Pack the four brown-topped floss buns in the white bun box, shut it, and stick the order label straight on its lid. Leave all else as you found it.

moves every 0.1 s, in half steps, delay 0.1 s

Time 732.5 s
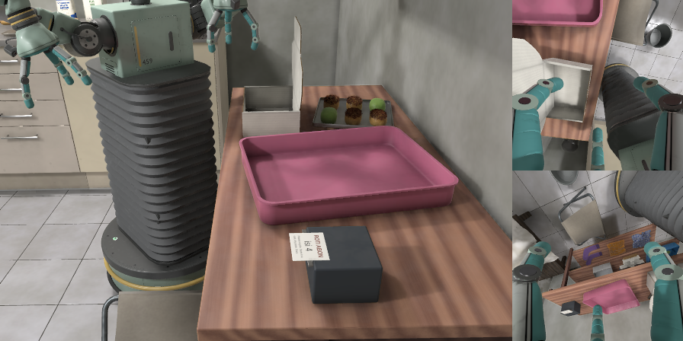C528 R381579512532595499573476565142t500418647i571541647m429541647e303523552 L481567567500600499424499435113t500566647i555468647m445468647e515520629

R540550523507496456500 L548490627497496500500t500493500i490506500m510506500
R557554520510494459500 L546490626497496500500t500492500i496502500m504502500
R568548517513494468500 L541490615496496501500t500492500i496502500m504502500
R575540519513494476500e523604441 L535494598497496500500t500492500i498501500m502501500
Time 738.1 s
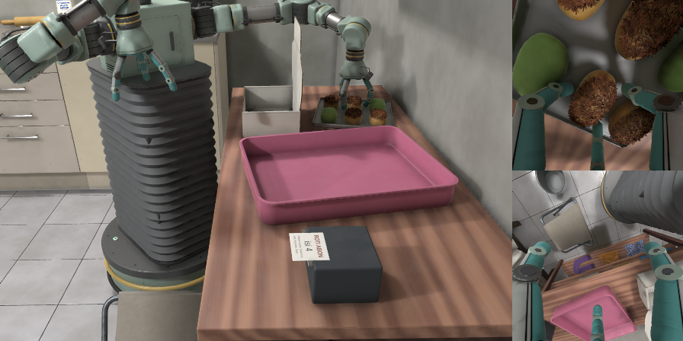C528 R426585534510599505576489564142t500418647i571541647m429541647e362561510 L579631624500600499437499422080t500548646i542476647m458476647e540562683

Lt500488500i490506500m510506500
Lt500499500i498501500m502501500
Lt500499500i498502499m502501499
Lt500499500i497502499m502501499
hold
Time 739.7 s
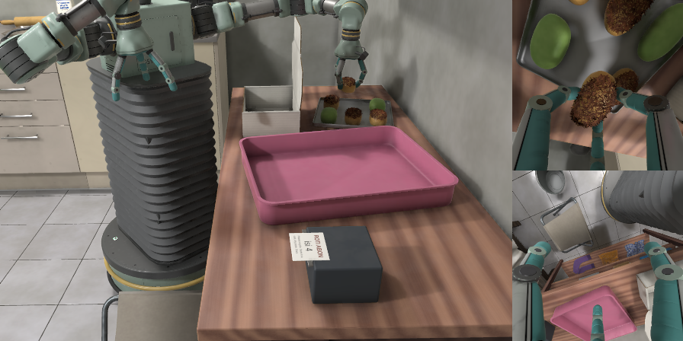C528 R426585534510599505576489564142t500418647i571541647m429541647e362561510 L573614633496600501437498422054t500534647i531482647m470482647e538556690

L425440595499500513500t500498499
L419448594494500514500i498501499
L413456594490498516500
L406466590486498514500t500499500
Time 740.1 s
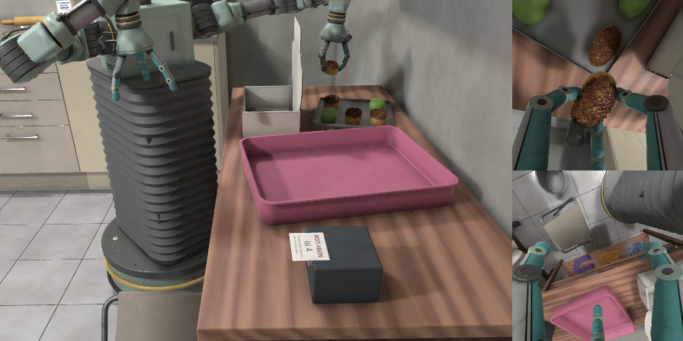C528 R426585534510599505576489564142t500418647i571541647m429541647e362561510 L561605647490599500437493422052t500533646i530482647m470483647e532556707

L398476585480496514500
L387486568476496513500
L378494551474494514500e439592578
L371498524474494514500e447590555
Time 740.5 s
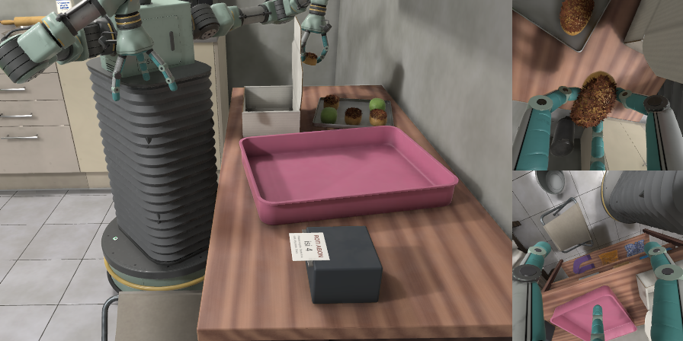C528 R426585534510599505576489564142t500418647i571541647m429541647e362561510 L542601662481597486440478423052t500533647i529483646m470483647e522568725

L370500500474494514500
L373498471476494515500
L379498452480496517500e489538503
L389494430486498517500e510500490
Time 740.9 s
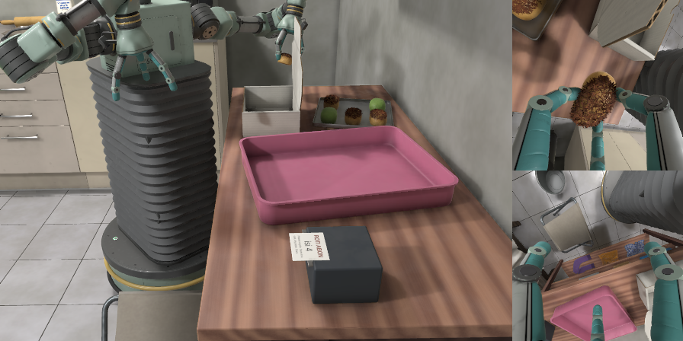C528 R426585534510599505576489564142t500418647i571541647m429541647e362561510 L522601663475593473445464425052t500533647i529483646m470483647e514583733

L398494415491500517500e527460482
Re497494500 L418492398497500514500e548416463
L437494382503500511500
L455494373508500506500
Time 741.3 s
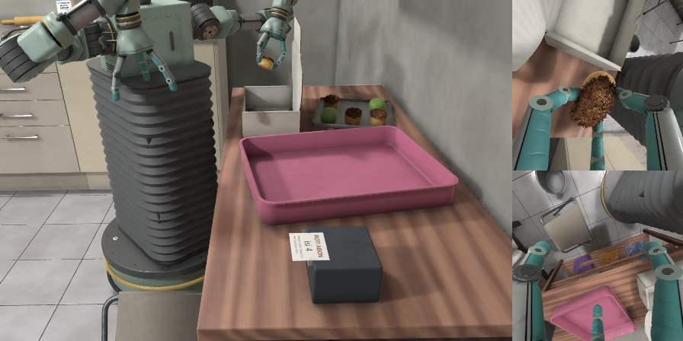C528 R426585534510599505576489564142t500418647i571541647m429541647e362561510 L503600647467589468449455427052t500533647i529483646m470483647e518579730

L466498367514498497500
L475504364517496489500e566346339
L479510363521494482500
L485518363524492479500
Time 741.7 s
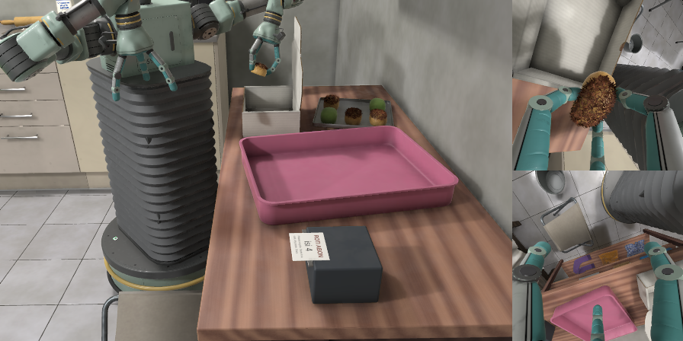C528 R426585534510599505576489564142t500418647i571541647m429541647e361560510 L498600627468592475449461423052t500533647i529483646m471483647e530552711

L492528364526492475500
L496540368526490472500
L499552374524492470500
L498568393521492473500
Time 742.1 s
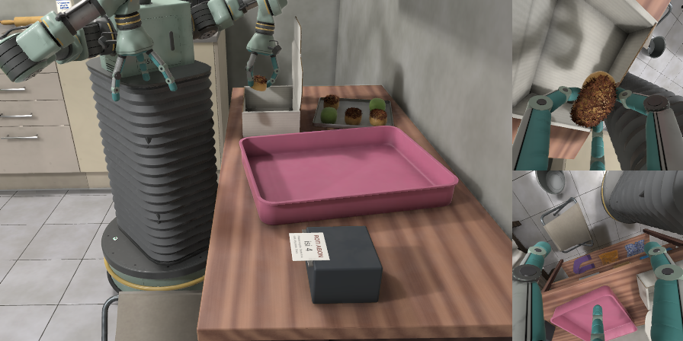C528 R426585534510599505576489564142t500418647i571541647m429541647e361560510 L497606602485598491448485416052t500533647i529483646m471483647e534534675

L499582414517494477500
L502588445511496486500e483526387
L503584469
L503572489501500499500
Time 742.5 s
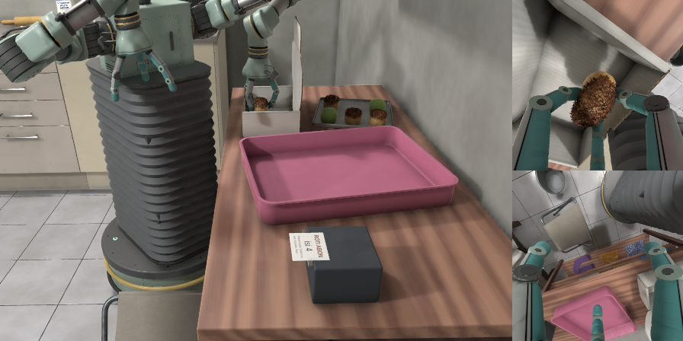C528 R425585533510599505576489564142t500418647i571541647m429541647e361560510 L498621587497600502450500413052t500533647i529483646m471483647e530533646

L503556497
L501534501
L501514501
hold
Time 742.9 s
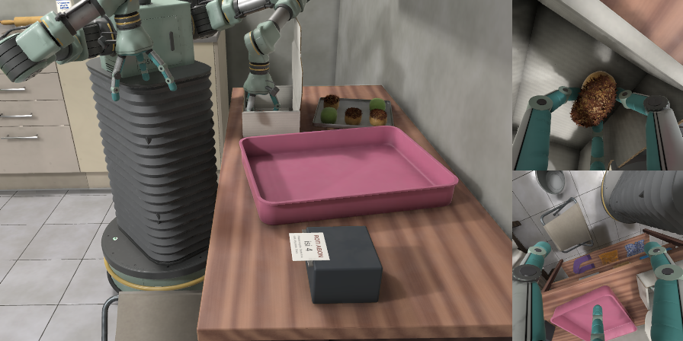C528 R425585534511599505576489564142t500418647i571541647m429541647e361560510 L498630586498600502450500413052t500533647i529483646m471483647e530539640

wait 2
Li499501500
Lt500502500i501500500m499500500
Lt500507500i505498500m495497500
Lt500509500i507496500m493496500
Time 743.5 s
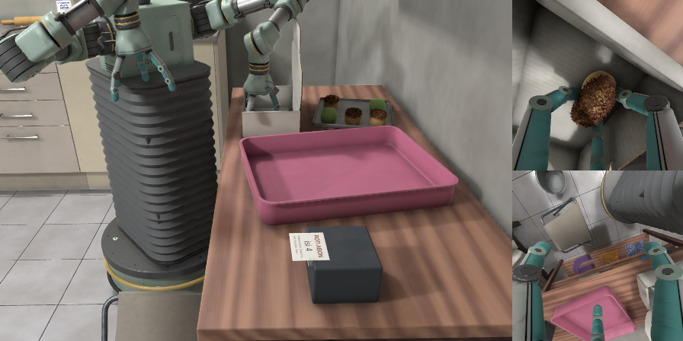C528 R425585533511599505576489564142t500418647i571541647m429541647e361560510 L498630586498600502450500413052t500533647i530483646m470483647e530539640

Lt500508500i507496500m493496500
Lt500504500
Li502499500m498499500
hold
